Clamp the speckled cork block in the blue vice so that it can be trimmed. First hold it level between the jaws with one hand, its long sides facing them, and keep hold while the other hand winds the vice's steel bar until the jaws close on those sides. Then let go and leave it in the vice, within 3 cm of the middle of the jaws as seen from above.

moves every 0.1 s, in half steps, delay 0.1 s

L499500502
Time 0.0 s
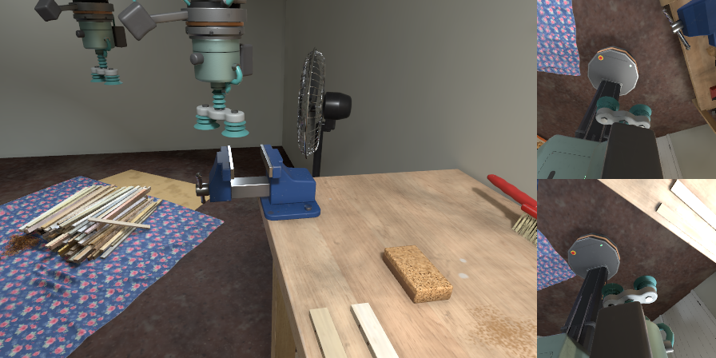C525 R485527351500600500580500441040e420431355 L422523414499600499580500440040e353445423

R513504503500504500500
R536512504500510500500
R560522509500518500500 L501500498
R579530511500524500500
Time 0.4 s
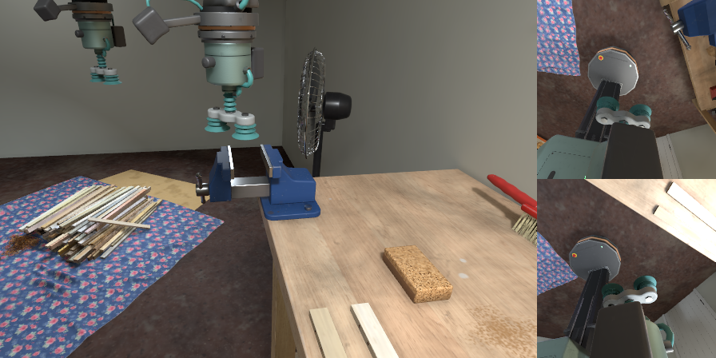C525 R489529351500600500577500437040e424432355 L422523414499600500580500440040e353445423

R592534511500526500500
R599536512500526500500
R599538512500526500500
R599538512500526497500
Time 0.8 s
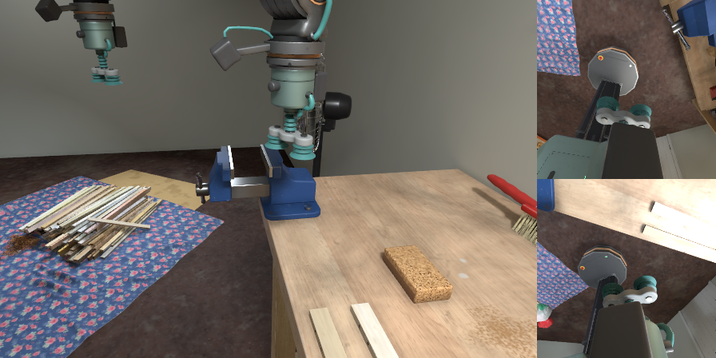C525 R509536354499600500564500423040e441439352 L422523414499600499580500440040e353445423

R598540514500526497500
R599544515501526498500
R598546514501526498500
R596548512500526497500
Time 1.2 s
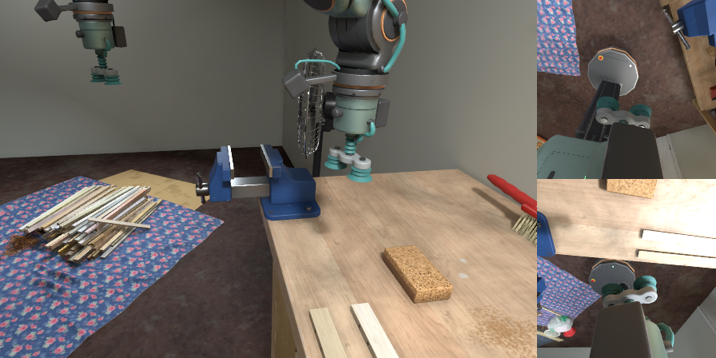C525 R530545357499600500549500413040e460452348 L422523414499600499580500440040e353445423

R592554514500526497500
R588558513501526498500
R581560512501526498500
R572562510501526498500
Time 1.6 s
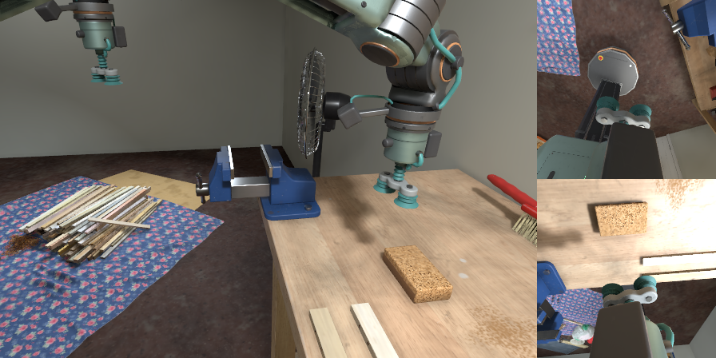C525 R549556359499600500531500405040e475470342 L422523414499600500580500440040e353445423

R556558508501522498500
R540552505501520498500
R523534504500514497500
hold
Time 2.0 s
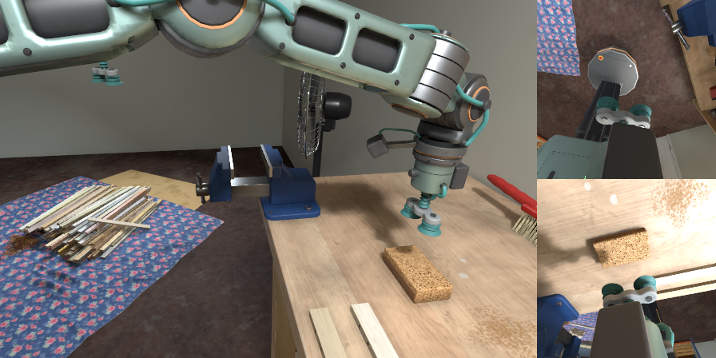C525 R560568361499600500515500401040e484493338 L423523414499600500580500440040e353445423

R500500503
hold
hold
hold
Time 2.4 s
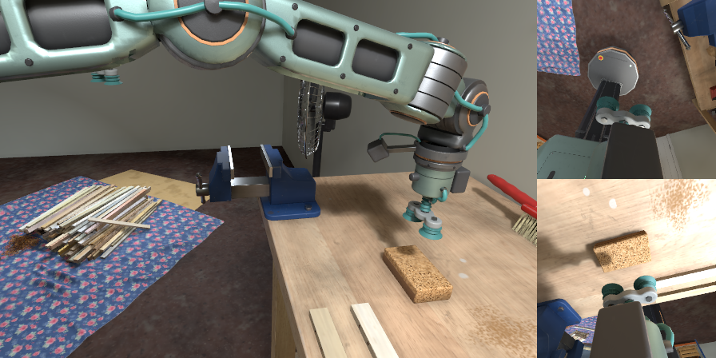C525 R560568361500600500514500401040e484496338 L422523414499600499580500440040e353445423

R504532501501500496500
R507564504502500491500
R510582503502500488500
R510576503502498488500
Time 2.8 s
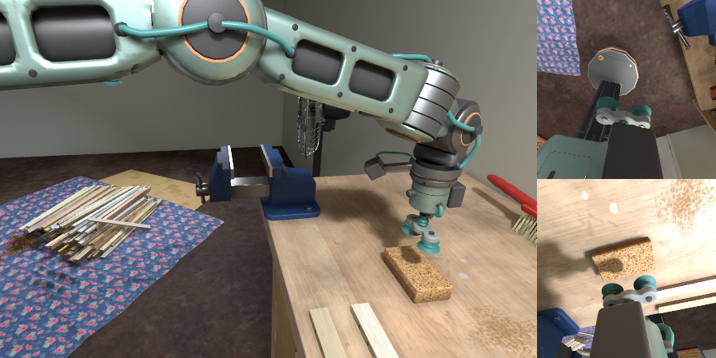C525 R561577361504600501514500401040e485500338 L422523414499600499580500440040e353445423

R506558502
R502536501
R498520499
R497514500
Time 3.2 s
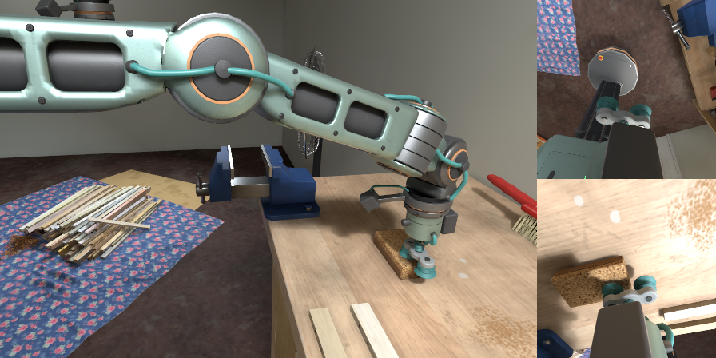C525 R562588362508600501515500401040e485509339 L422523414499600499580500440040e353445423

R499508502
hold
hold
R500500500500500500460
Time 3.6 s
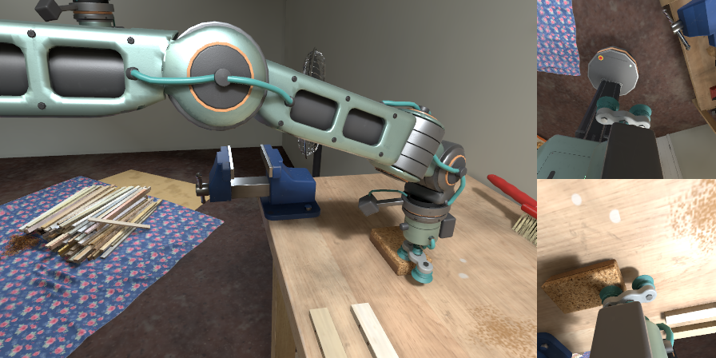C525 R562589362508600501515500401040e485511339 L422523414499600499580500440040e353445423

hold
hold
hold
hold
